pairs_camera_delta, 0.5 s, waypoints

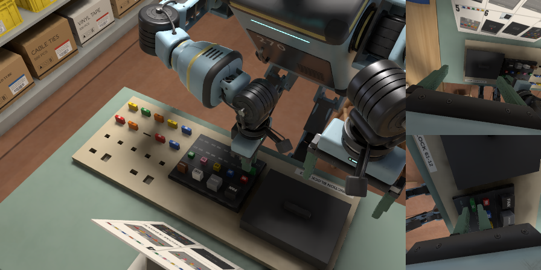R 113 66 914, 4 65 76, -52 66 -54, 20. L 227 90 613, 3 64 77, -79 -46 41, 110. Camera 819, -3 -64 -76

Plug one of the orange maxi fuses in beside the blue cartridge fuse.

R: position x=-140 y=-83 z=+76 rotation rx=+0.2 ry=-0.2 rz=+0.3 | L: position x=+0 y=+0 z=+0
